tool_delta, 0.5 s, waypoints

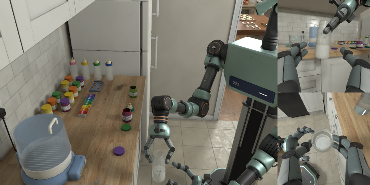R 78 740 707, -8 73 -68, -98 6 18, 48, tips 0 -36 145, 12 29 146, -12 29 146. L 142 797 681, -90 -32 29, 29 5 96, 89, tips 0 54 145, 12 -53 147, -12 -53 147. Camera 1753, 0 51 86, 100 0 0

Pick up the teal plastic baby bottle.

R501498501501500499485t500524494i500480495m500480495 L500500500500500500501t500500500i500500500m500500500
